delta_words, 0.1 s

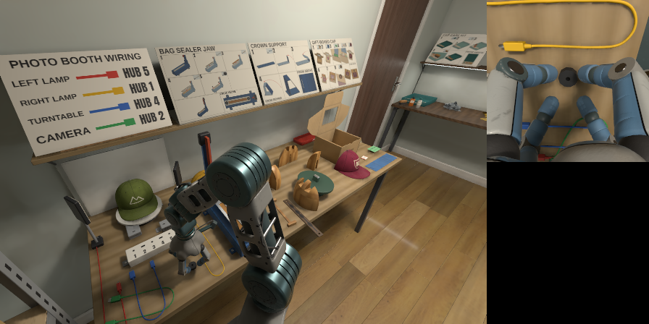R -187 701 429, -4 100 5, -18 4 -98, 42, tips 0 -31 158, 30 0 157, 0 30 158, -31 0 157. Base. Head -52 33. Camera 750, 0 55 84, 100 0 0

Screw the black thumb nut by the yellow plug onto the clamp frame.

R down 23 away 1 close 1t500500500i500500500m500501500r500500500 B500500500 E500501
